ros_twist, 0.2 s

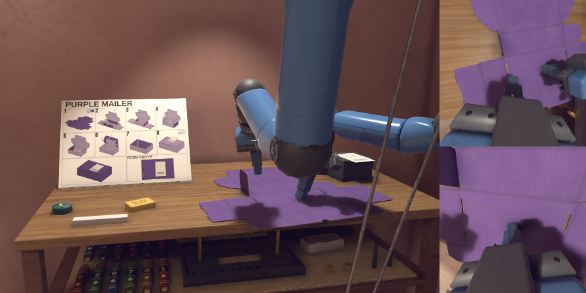R 490 -16 17, 14 24 -96, 27 -94 -19, 0. L 497 118 105, 29 -24 -92, -40 -91 11, 0. Base. Camera -427 531 380, 93 -31 -21, -31 -95 0

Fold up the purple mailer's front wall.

right_twist: {linear: {x: 0.000, y: 0.000, z: 0.000}, angular: {x: 0.00, y: 0.00, z: 0.00}}
right_gripper: {position: 0.000}
left_twist: {linear: {x: -0.142, y: 0.000, z: -0.029}, angular: {x: 0.26, y: 0.05, z: -0.63}}
left_gripper: {position: 0.000}
cmd_vel: {linear: {x: 0.000, y: 0.000}, angular: {z: 0.00}}
